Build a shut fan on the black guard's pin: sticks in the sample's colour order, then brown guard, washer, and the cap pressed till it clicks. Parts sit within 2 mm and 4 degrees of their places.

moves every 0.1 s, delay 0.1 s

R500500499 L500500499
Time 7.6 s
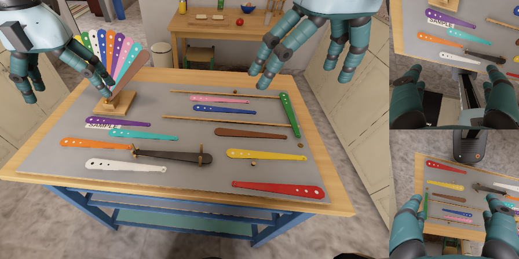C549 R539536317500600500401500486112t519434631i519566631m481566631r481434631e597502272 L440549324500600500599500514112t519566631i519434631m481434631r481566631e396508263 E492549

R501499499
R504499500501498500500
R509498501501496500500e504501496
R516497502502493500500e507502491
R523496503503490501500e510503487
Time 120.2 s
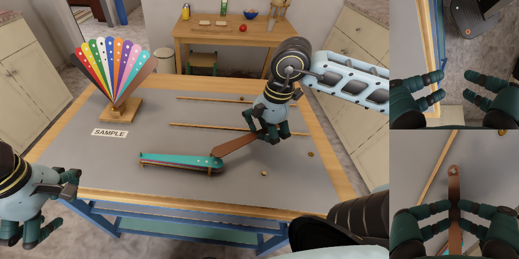C548 R541594336501600500560500420009t519488609i519513609m481515609r481487609e606550303 L431592284500600500489500401028t519522609i519478608m481478609r481523609e377541231 E476548

R447500486499442500500
R447500486499443501500
R447500487499443501500
R447500487500443501500
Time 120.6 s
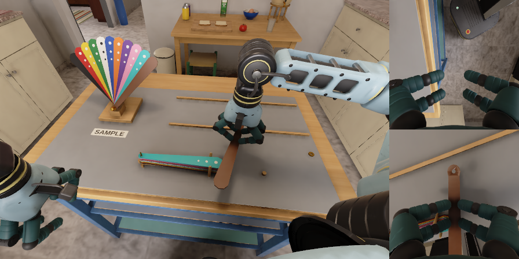C548 R523594332501600500597499475009t519488609i519513609m481515609r481487609e594546316 L432592284500600500489500401028t519522609i519478608m481478609r481523609e377541231 E476548

R448500487500443501500
R448500486500443501500e452494527
R448499487499443501500e449494524
R447499487499442501500e447495521
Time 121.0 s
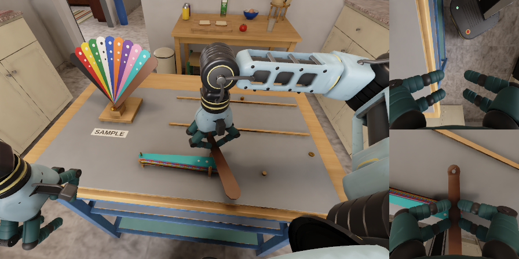C548 R505594328501600500591499542009t519488609i519513609m481515609r481487609e578544326 L432592284500600500489500401028t519522609i519478608m481478609r481523609e377541231 E476548

R447500487499442501500e447496517
R448501487500443501500
R453501488500448501500
R459502489500456501500
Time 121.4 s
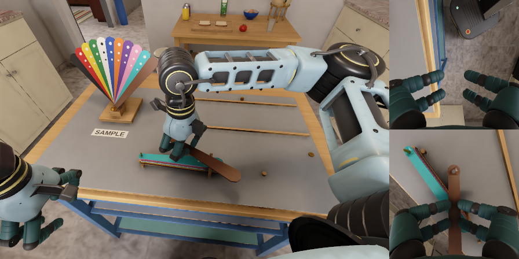C548 R487594323502600500545499589009t519488609i519513609m481515609r481487609e560543331 L432592284500600500489500401028t519522609i519478608m481478609r481523609e377541231 E476548

R472506493500470501500
R485509496500483501500
R495510499
R500507499
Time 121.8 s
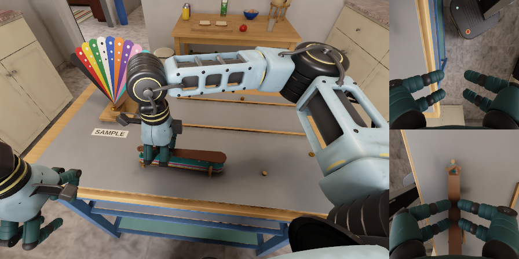C548 R478596321501600500512500599009t519488609i519513609m481515609r481487609e553545332 L432592284500600500489500401028t519522609i519478608m481478609r481523609e377541231 E476548

R501504499
hold
hold
hold
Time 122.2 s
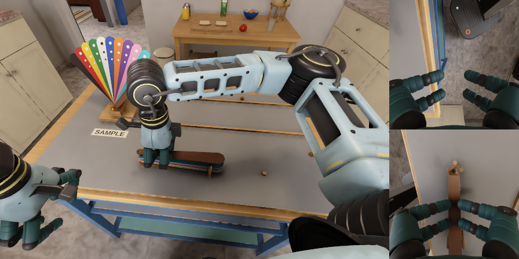C548 R478598321501600500511500599009t519488609i519513609m481515609r481487609e553545332 L432592284500600500489500401028t519522609i519478608m481478609r481523609e377541231 E476548

hold
hold
R501500500
R502500500
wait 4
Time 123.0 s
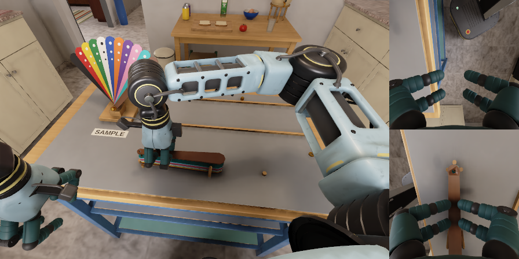C548 R478598321501600500511500599009t519488609i519513609m481515609r481487609e554545332 L432592284500600500489500401028t519522609i519478608m481478609r481523609e377541231 E476548

R500500500
R500501500
R500503500
R501506500
R501509500
R501510499
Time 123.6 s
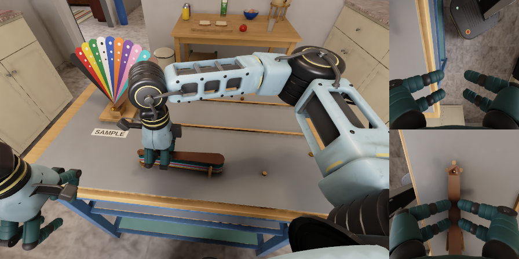C548 R478600322501600500511500599009t519488609i519513609m481515609r481487609e553546332 L432592284500600500489500401028t519522609i519478608m481478609r481523609e377541231 E476548

R501510499t500503498i500496497m500494496r500505497
Rt500501499i500499499m500498499r500502499
R501504500t500499500i500501500m500501500r500499500
Rt500496500i500503500m500504500r500496500
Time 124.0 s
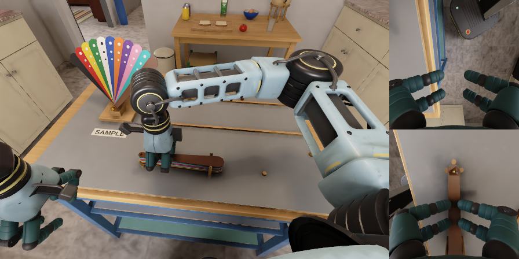C548 R478603322501600500511500599009t519488609i519513609m481515609r481487609e553547332 L432592284500600500489500401028t519522609i519478608m481478609r481523609e377541231 E476548

Rt500494500i500505500m500506500r500495500
R500500499i500505500m500504500r500495500
Rt500497500m500501500r500498500
Rr500499500
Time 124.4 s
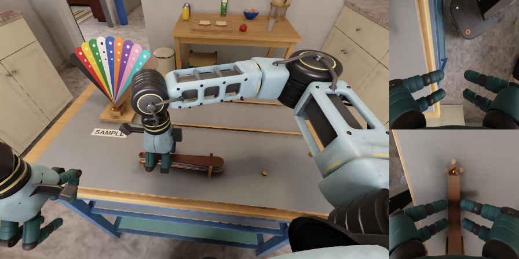C548 R478603322501600500511500599019t519483609i519518609m481519609r481482609e553548332 L432592284500600500489500401028t519522609i519478608m481478609r481523609e377541231 E476548

R501499499
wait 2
R511492500t500499500i500501500m500501500r500499500
R524484501500500499500
R545477503500500498500
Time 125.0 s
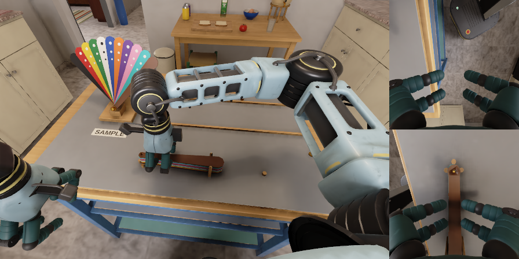C548 R480602322501600500511500599021t519481609i519519609m481519609r481481609e557547332 L432592284500600500489500401028t519522609i519478608m481478609r481523609e377541230 E476548

R562475504500500497500
R574482505500500497500
R579490505499500496500
R580497505499500496500
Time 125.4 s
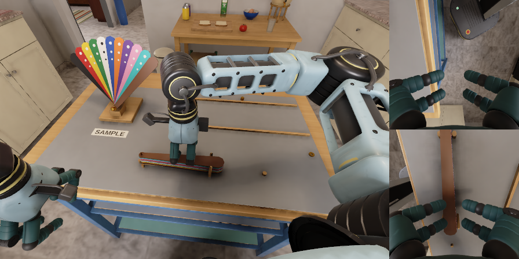C548 R496595323502600500511499599022t519481609i519519609m481520609r481481609e571545329 L432592284500600500489500401028t519522609i519478608m481478609r481523609e377541230 E476548

R580499505499500495500 L500500499
R581500505499500495500
R580500504499500495500
R580500504499500495500
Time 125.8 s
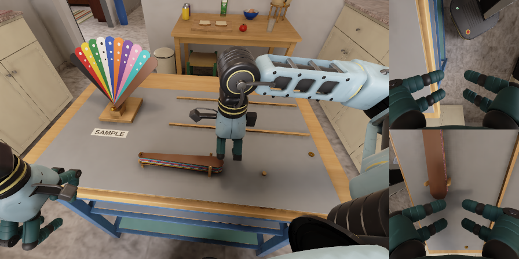C548 R527594326506600500511500599022t519481609i519519609m481520609r481481609e600549311 L431592284500600500489500401028t519522609i519478608m481478609r481523609e377541230 E476548

R580500504500500495500
R580500505500500495500
R581499505500500495500e529511436 Le500501501
R580499505499500495500e522513439
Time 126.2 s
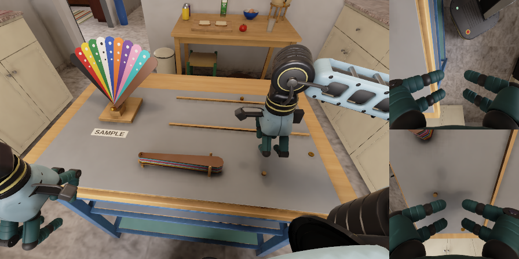C548 R553594328510599499510500599022t519481609i519519609m481520609r481481609e614552288 L431592284500600500489500401028t519522609i519478608m481478609r481523609e377541231 E476548

R580501504499500496500e516505442
R577507504499500496500e511495447
R572514503500500495500e505489454
R555523502e503491467
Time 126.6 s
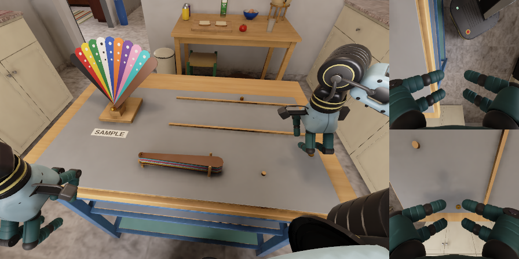C548 R576595330513599498510500599022t519481609i519519609m481520609r481481609e618553273 L431592284500600500489500401028t519522609i519478608m481478609r481523609e377541231 E476548

R536530501e501495480
R518528500
R507521500
R502511499
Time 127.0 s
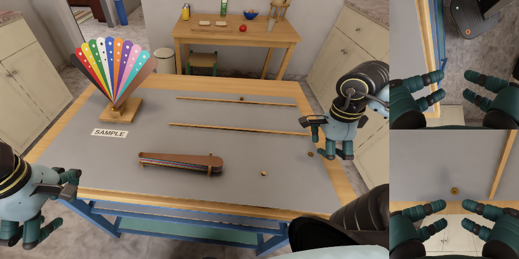C548 R591604331516599498510500599022t519481609i519519609m481520609r481481609e619551265 L431592284500600500489500401028t519522609i519478608m481478609r481523609e376541231 E476548

hold
R500500498500500499500
hold
R500499499
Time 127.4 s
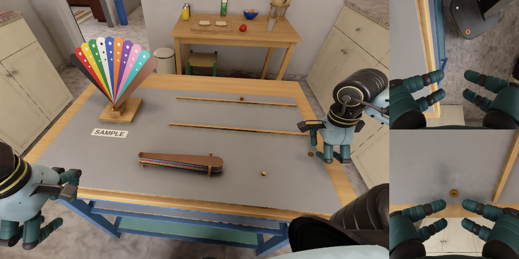C548 R592607331517599498510500599022t519481609i519519609m481520609r481481609e619551265 L431592284500600500489500401028t519522609i519478608m481478609r481523609e377541231 E476548

hold
hold
hold
R499499499
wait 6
R499502499
R499505499
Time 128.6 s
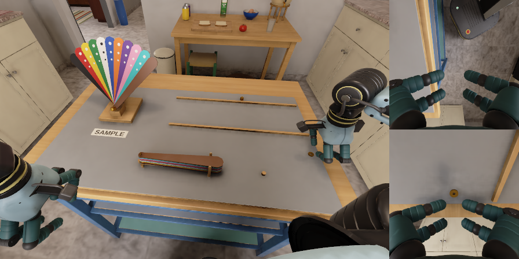C548 R592607331517598498510500599022t519481609i519519609m481520609r481481609e619551265 L431592284500600500489500401028t519522609i519478608m481478609r481523609e377541231 E476548

R499510499
R499513499
R500513499
R500510499t500505500i500495500m500495500r500505500
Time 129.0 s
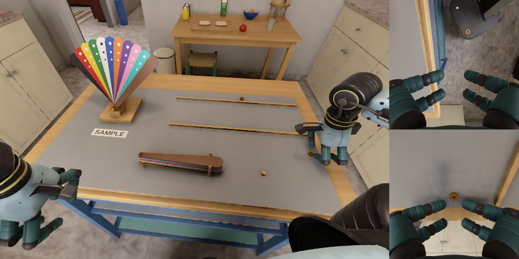C548 R591610331517598498510500599022t519481609i519519609m481520609r481481609e619550265 L431592284500600500489500401028t519522609i519478608m481478609r481523609e377541231 E476548

hold
Rt500505500i500495500m500495500r500505500
Rt500505500i500496500m500495500r500505500
Ri500496500m500495500r500505500
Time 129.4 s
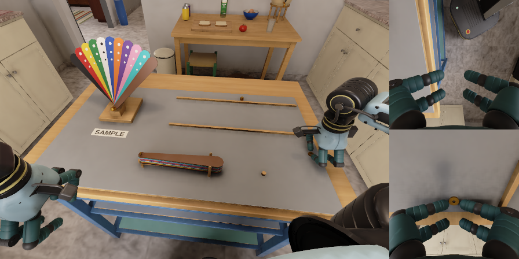C548 R592612331517598498510500599014t519485609i519516608m481515609r481485609e619550266 L431592284500600500489500401028t519522609i519478608m481478609r481523609e377541231 E476548

Rt500504500i500496500m500495500r500505500
Rt500504501i500496501m500495500r500505500
Rt500499501i500501501m500495500r500505500
Rm500495500r500505500
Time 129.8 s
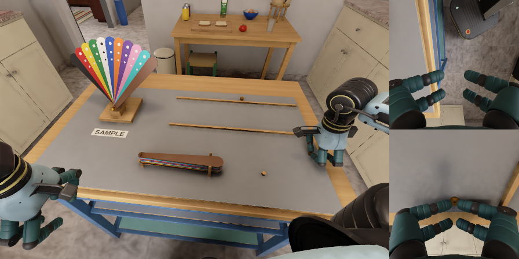C548 R591612331517598498510500599006t518490609i519512609m481509609r481491609e619550266 L431592284500600500489500401028t519522609i519478608m481478609r481523609e377541231 E476548

R500501499t500501500i500499500m500500499r500500499
Rt500503499i500497499m500498498r500502498
Ri500495498m500497497r500502497
Rr500503498
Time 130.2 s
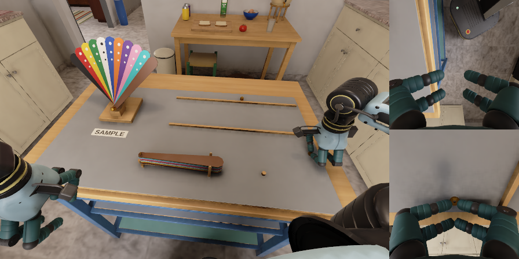C548 R591612331517598498510500599006t518490609i519512608m481507608r481493608e619550266 L431592284500600500489500401028t519522609i519478608m481478609r481523609e377541231 E476548

Rt500503498i500495497r500503498
Rt500504498i500494497m500497498r500504498
Rm500496497r500504497
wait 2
R500494499
R497485499
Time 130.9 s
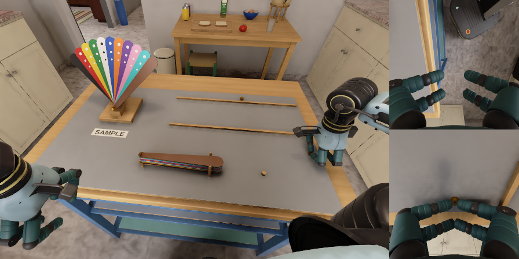C548 R591612331517598498510500599005t519491609i519512609m481506608r481494607e619550265 L431592284500600500489500401028t519522609i519478608m481478609r481523609e377541231 E476548

R486469498t500504497i500493496m500496497r500504497e500505506
R471458497t500503498i500495497m500498499r500502499
R452457496i500494496m500497498r500503498
R437464495500500500500t500504498m500496498
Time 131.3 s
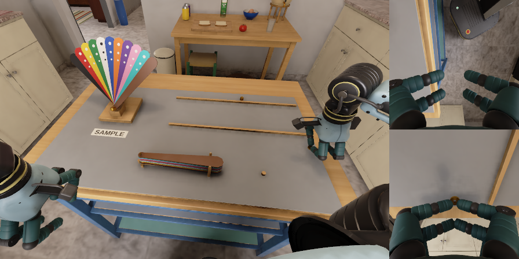C548 R583600331517598499510499599005t519491609i519512609m481506608r481494608e619551270 L431592284500600500489500401028t519522609i519478608m481478609r481523609e376541231 E476548

R427477494t500504497i500493495m500496497r500504497
R424488494
R423496494m500496497
R423499493
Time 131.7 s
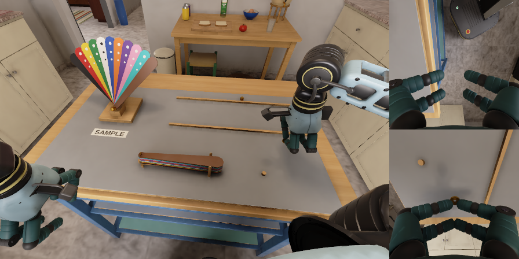C548 R562594329518598499510499599005t519491609i519512609m481506608r481494608e616551284 L431592284500600500489500401028t519522609i519478608m481478609r481523609e377541231 E476548

R422500493
R422500493e447500567
R422500493e441498562
R422500493e433498556
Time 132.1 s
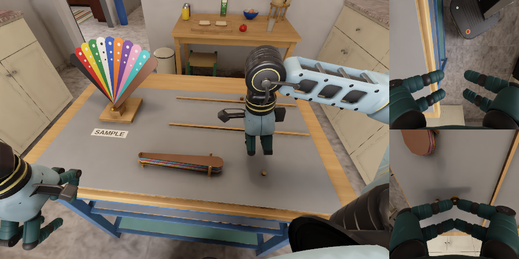C548 R536594327518598499510500599005t519491609i519512609m481506608r481494607e602551308 L431592284500600500489500401028t519522609i519478608m481478609r481523609e377541231 E476548

R422500493e429495548
R422499493e427488538
R422500493e426483529 Le500499500
R423500493e425479520
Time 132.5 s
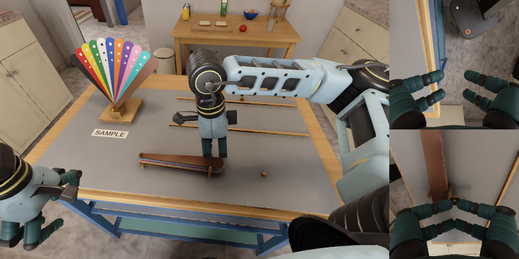C548 R507594325518598498510500599005t519491609i519512609m481506608r481494607e573547328 L431592284500600500489500401028t519522609i519478608m481478609r481523609e377541231 E476548

R423499494
R424500494
R426500494
R433502494
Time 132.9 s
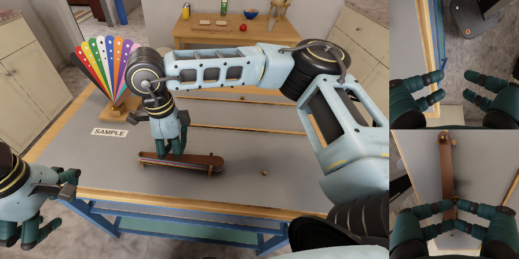C548 R484593324518598498510500599005t519491609i519512609m481506608r481494607e553543331 L432592284500600500489500401028t519522609i519478608m481478609r481523609e377540230 E476548

R450505495
R469508497
R485508498
R495507499
